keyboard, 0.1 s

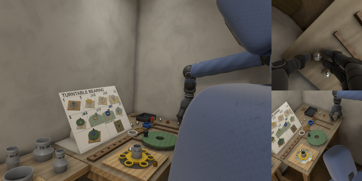R 363 386 1179, 0 100 -1, -98 0 -19, 31, tips 0 -28 177, 15 26 178, -15 26 178. Base. Camera 417, 1 15 99, 100 -4 0

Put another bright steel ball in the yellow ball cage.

> f1 x1
